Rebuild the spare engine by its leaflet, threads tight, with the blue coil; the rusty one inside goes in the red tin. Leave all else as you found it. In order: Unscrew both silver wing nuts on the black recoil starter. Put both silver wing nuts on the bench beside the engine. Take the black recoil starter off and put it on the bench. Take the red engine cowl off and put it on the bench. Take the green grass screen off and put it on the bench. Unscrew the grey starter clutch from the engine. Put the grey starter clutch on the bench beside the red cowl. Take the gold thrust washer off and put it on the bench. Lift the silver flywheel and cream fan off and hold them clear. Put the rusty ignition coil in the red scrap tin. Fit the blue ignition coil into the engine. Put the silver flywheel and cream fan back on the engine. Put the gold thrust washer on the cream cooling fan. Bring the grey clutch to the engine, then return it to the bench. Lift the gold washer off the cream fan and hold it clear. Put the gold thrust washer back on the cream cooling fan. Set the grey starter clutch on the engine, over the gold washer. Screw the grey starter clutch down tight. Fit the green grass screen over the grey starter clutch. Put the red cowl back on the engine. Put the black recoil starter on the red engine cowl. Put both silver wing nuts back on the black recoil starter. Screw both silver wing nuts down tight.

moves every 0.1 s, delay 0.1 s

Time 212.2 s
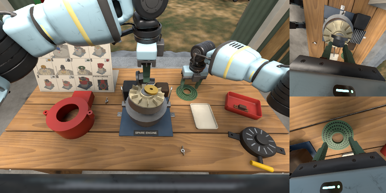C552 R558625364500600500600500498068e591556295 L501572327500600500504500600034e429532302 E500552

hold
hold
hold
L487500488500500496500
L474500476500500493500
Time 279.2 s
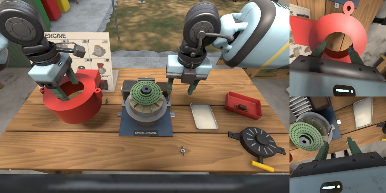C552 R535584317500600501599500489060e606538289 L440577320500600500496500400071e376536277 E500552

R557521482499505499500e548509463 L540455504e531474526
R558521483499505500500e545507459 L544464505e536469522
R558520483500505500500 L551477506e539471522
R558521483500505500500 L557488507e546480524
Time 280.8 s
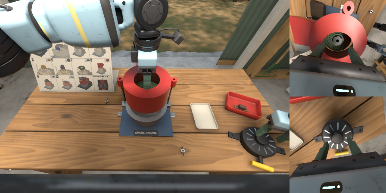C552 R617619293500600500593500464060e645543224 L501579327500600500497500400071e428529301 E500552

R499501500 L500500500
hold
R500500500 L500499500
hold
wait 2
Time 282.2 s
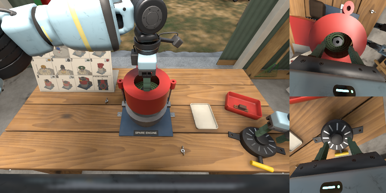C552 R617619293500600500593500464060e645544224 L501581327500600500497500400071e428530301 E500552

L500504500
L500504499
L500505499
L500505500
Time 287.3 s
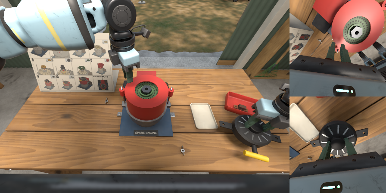C552 R597607299500600500595500469043e643545237 L482583334500600500553500415018e412530299 E500552

R452468514500495500500e484495544 L457531516500463500500
R451468515500496500500e480492546 L462540514500467500500
R451468515500496501500e475489546 L464546513500470500500
R452468514500496501500 L469550511500474500500
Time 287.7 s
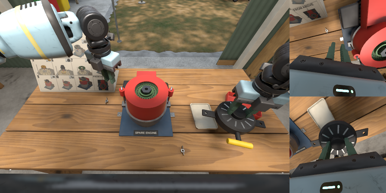C552 R576593305501600501597499475043e636542257 L462594341500600500591500458018e400535295 E500552

R452467514500496500500 L475551510500478500500
R451470514500496500500 L482553507500484501500
R450471515500495500500 L487548505501489501500
R448477515500495500500e458483536 L493537502501494500500
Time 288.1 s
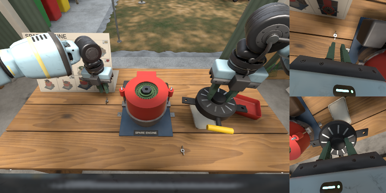C552 R552578312501600500598499482043e618535280 L451620346500600500600500492018e396549293 E500552

R446483516500495501500 L497523501e501509500
R445489516500495501500 L499511500500499500500
R443493516500495500500 L500503501
R443496516500495500500
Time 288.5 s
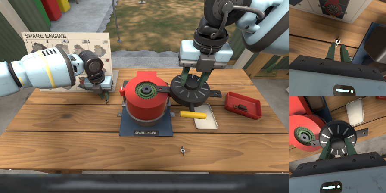C552 R529571319500600500599500490043e596530294 L449628346500600500600500496018e397552293 E500552

R444497516501496500500 L500500500
R450500515501496501500
R458504513501496501500
R473508509
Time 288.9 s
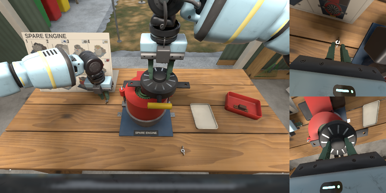C552 R508570325501600500600499496043e579529299 L449628346500600500600500496018e397552293 E500552

R487509504500499500500
R496507502
R500503501
hold
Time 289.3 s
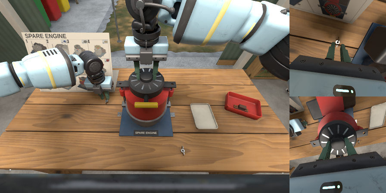C552 R500573328500600500600500498043e571531301 L449628346500600500600500496018e397552293 E500552

hold
hold
R500500500
R501502500500499500500
R501503499
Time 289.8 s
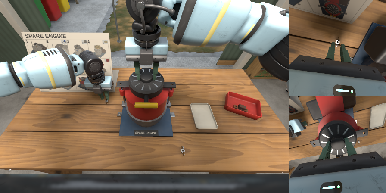C552 R500574328500600500600500499043e571531301 L449628346500600500600500496018e397552293 E500552

R500504499
R500504500
R500505500
R500505500
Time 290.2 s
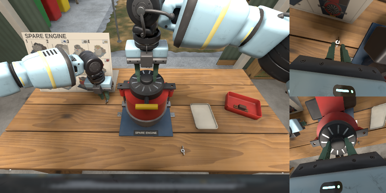C552 R500576327500600500600500499043e572532301 L449628346500600500600500496018e397552293 E500552

R500505500
R500504500
R500504499
R500505499e500499500
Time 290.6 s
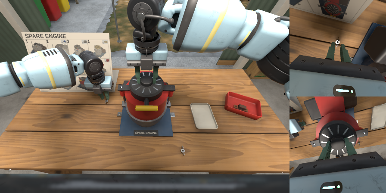C552 R500578327500600500600500499043e572533301 L449628346500600500600500496018e397552293 E500552

R500505500
R500503500
R500502500
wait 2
L500505501
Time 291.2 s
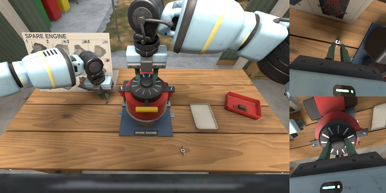C552 R500579328500600500600500499043e572533301 L449628346500600500600500496018e397552293 E500552

L500510502
L500513502
L500512501
L499509500
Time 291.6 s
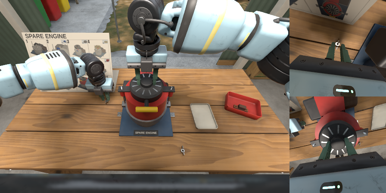C552 R500579328500600500600500499043e572533301 L449633347500600500600500496018e398555293 E500552

L499504501
hold
L500500500500501500500
R500503500500500500517 L500500500500501500482
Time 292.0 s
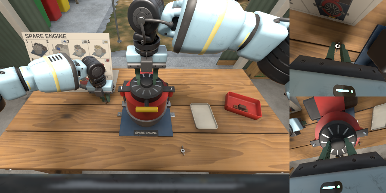C552 R500579328500600500600500499043e572533301 L449634347500600500600500496018e399555293 E500552

L500500500
hold
hold
hold
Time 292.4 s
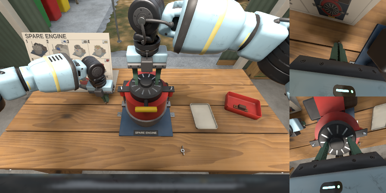C552 R500579328500600500600500499059e572533301 L449634347500600500600500495003e398555293 E500552

hold
R499496500
R500489499500500500460
R506481493500500500460
R514480484500500500460
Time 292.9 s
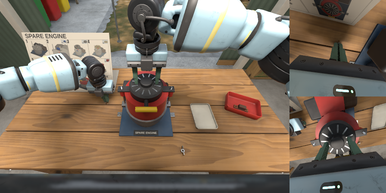C552 R500577327500600500600500499059e572532301 L449634347500600500600500495003e399555293 E500552

R524488472500500500474
R533499462
R538509458
R538517457
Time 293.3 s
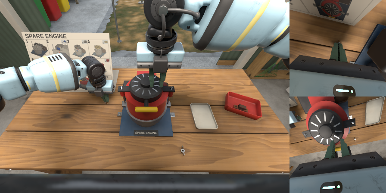C552 R512573314500600501600500499018e589531297 L449634347500600500600500495003e398555293 E500552

R532529462e537513486
R527541468
R523550473
R520554476
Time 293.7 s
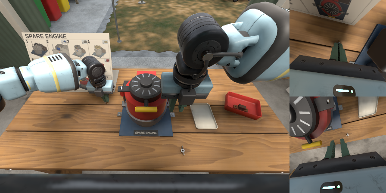C552 R525587299500600501600500499018e603540291 L449634347500600500600500495003e399555293 E500552

R519556477
R519556477
R518554479e516528485
R515549482e512523487
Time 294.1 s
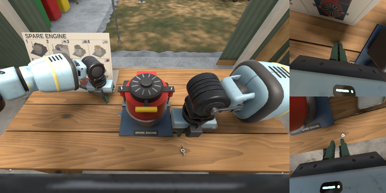C552 R533609290500600500600500499018e610551286 L449634347500600500600500495003e398555293 E500552

R510538488
R505526494
R502514498
R500506500
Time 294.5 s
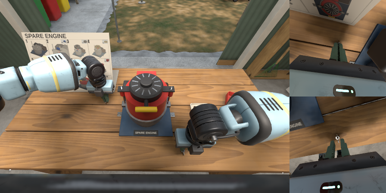C552 R537626284500600500600500499018e613559282 L449634347500600500600500495003e398555293 E500552

hold
hold
hold
R500504501
R499508501
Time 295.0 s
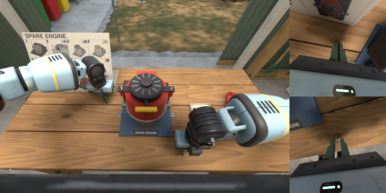C552 R537627284500600500600500499018e613560282 L449634347500600500600500495003e398555293 E500552

R499511501
R500512500500501500500
R500509500
hold
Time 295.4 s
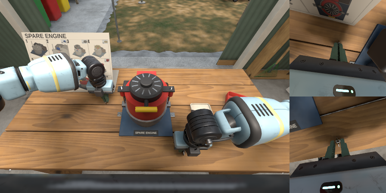C552 R537632285500600500600500498018e613562281 L449634347500600500600500495003e398555293 E500552

hold
R500500500500500500482
hold
hold
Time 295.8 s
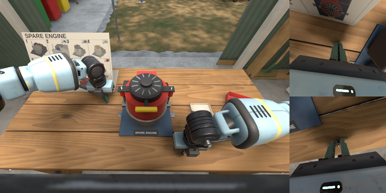C552 R537632285500600500600500498004e613562282 L449634347500600500600500495003e398555293 E500552

hold
hold
hold
R500493500 L500494500
R500485502 L501486499
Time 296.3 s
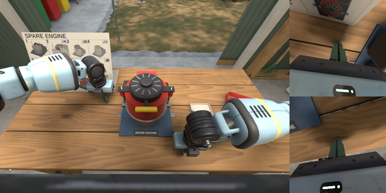C552 R537632285500600500600500498003e613562281 L449634347500600500600500495003e398555293 E500552

R498473507500498500500 L503472498500499500500
R496462514500496500500 L506460496500498500500e495478500
R493454522500495500500 L511451493500496500500e496473500
R491451528500494499500 L514448490499495500500e499474501
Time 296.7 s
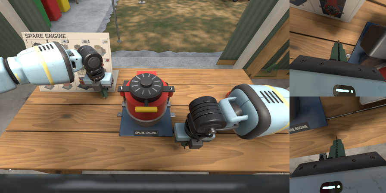C552 R535616291500600501600500503003e612553284 L452617345500600501600500499003e396546293 E500552

R490451531499493500500 L517447488499494500500e501475501
R489451532499492500500 L520448487500493500500e504475502
R489450532500492500500 L522449486500492500500e506475502
R489450532501492500500 L523451484499492500500e510475503
